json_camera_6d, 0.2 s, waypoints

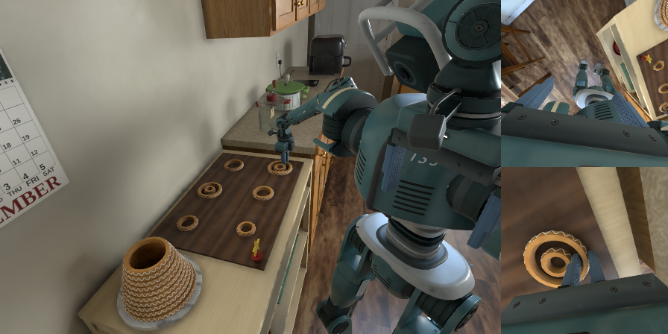R 166 -24 1331, 8 85 53, 54 -48 69, 15. L 228 49 352, 7 85 53, -43 -45 78, 110. Base. Camera 715, -7 -85 -53
{"right": {"position": [0.166, -0.024, 1.331], "rotation": [-0.838, -0.227, 0.496, 0.540, -0.480, 0.691], "gripper": 0.015}, "left": {"position": [0.228, 0.049, 0.352], "rotation": [-0.900, 0.285, -0.331, -0.430, -0.452, 0.781], "gripper": 0.110}, "base": [0.000, 0.000, 0.000]}

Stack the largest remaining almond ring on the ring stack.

{"right": {"position": [0.165, -0.038, 1.322], "rotation": [-0.837, -0.227, 0.497, 0.540, -0.482, 0.690], "gripper": 0.010}, "left": {"position": [0.228, 0.049, 0.352], "rotation": [-0.900, 0.285, -0.331, -0.430, -0.452, 0.781], "gripper": 0.110}, "base": [0.000, 0.000, 0.000]}
